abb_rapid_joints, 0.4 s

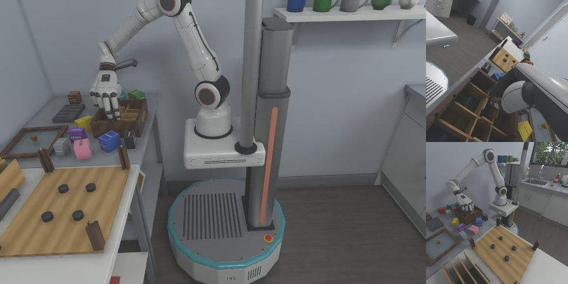R joints 25 17 109 10 96 -164, 485 -48 855, 2 13 -99, -5 99 13, 0, tips 22 56 176, 34 77 178, 8 75 178, -14 62 79, -31 60 72. Torso joints 394. Base. Camera 106 1062 1441, -3 -83 -55, -100 5 -1
MoveAbsJ [25.4,17.1,109.4,10.4,95.9,-164.4], vmax, fine, tool0;
g_MoveTo 0.0;
Set_thumb [21.6,56.4,176.5];
Set_index [33.7,76.6,177.7];
Set_middle [8.0,75.2,177.7];
Set_ring [-14.1,61.5,79.4];
Set_little [-31.2,59.7,72.1];
Set_torso [393.6];
Set_base [0.0,0.0,0.0];

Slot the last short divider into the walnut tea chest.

MoveAbsJ [25.5,17.2,109.6,10.6,95.6,-164.6], vmax, fine, tool0;
Set_thumb [21.6,54.9,176.6];
Set_index [33.5,78.0,177.9];
Set_middle [8.2,76.5,177.9];
Set_ring [-14.3,61.9,79.0];
Set_little [-30.2,58.7,72.7];
Set_base [-0.1,0.1,0.0];
